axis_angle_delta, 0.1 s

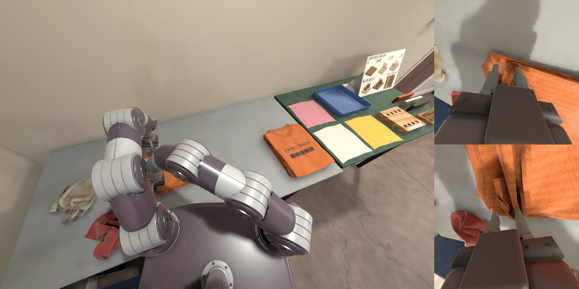R 252 320 851, -12 32 -94, 32 -88 -34, 35. L 470 401 854, -11 33 -94, 32 -88 -35, 35. Base. Head 0 54. Camera 16 4 1564, 58 0 -81, 0 -100 0

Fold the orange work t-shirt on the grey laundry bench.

right position: 0.7 -2.3 2.6; rotation: -0.94 -0.33 0.00 4.2
left position: 0.7 -2.4 2.7; rotation: -0.93 -0.36 0.01 4.2
base: 0.0 0.0 0.0
